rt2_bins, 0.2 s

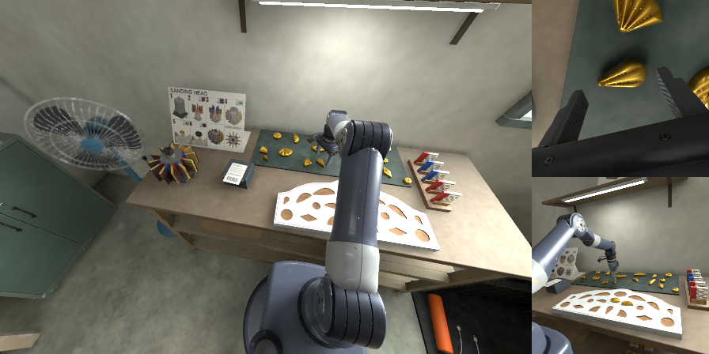R 686 7 60, 0 0 -100, 81 59 0, 76. Base. Camera 16 168 707, 60 12 -79, 19 -98 0

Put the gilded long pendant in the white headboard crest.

0 129 128 124 128 128 126 86 128 128 128
